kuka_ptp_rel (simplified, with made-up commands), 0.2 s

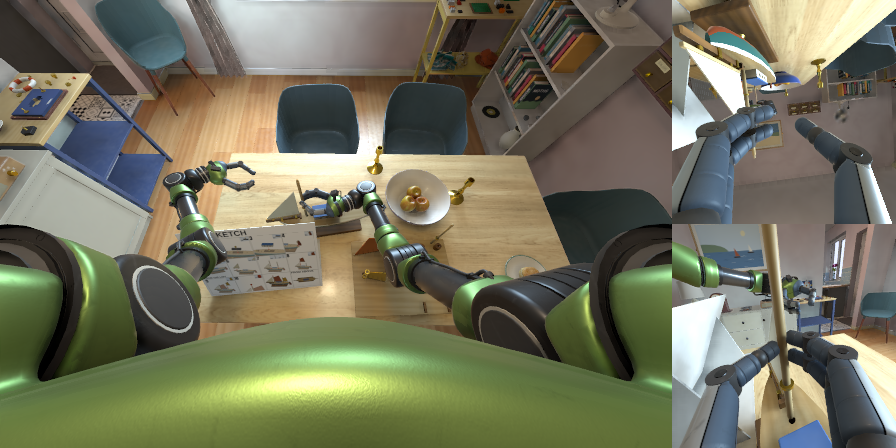R joints -13 19 54 85 -106 -19, 512 118 1007, 18 98 0, 98 -18 0, 5, tips 0 -13 145, 12 10 146, -12 9 147. L joints 36 29 50 83 -81 148, 608 329 1014, 6 -93 -35, 98 -1 20, 24, tips 0 21 145, 12 -20 146, -12 -19 146. Torso joints 749. Base. Head 0 66. Camera 94 2 1732, 41 0 -91, 0 -100 0

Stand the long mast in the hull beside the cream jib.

R: PTP_REL {A1 0.02, A2 0.50, A3 -1.32, A4 -0.24, A5 0.06, A6 -0.85}
R: GRIP(0.0)
L: GRIP(23.3)
